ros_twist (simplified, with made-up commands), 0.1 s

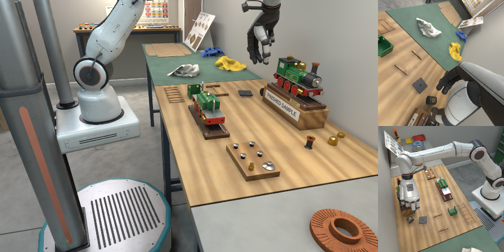R 701 -160 1024, 16 -22 -96, 26 95 -18, 50, tips 22 31 176, 34 102 178, 9 102 177, -14 57 94, -30 56 85. Base. Camera -11 -928 1260, 39 78 -48, 90 -44 1

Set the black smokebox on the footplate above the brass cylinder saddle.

twist: {linear: {x: 0.003, y: 0.035, z: -0.127}, angular: {x: -0.12, y: -0.08, z: 0.71}}
gripper: {position: 0.050}
thumb: {thumb_x: 0.000, thumb_y: 0.000, thumb_z: 0.000}
index: {index_x: 0.000, index_y: 0.000, index_z: 0.000}
middle: {middle_x: 0.000, middle_y: 0.000, middle_z: 0.000}
ring: {ring_x: 0.000, ring_y: 0.000, ring_z: 0.000}
little: {little_x: 0.000, little_y: 0.000, little_z: 0.000}
cmd_vel: {linear: {x: 0.000, y: 0.000}, angular: {z: 0.00}}
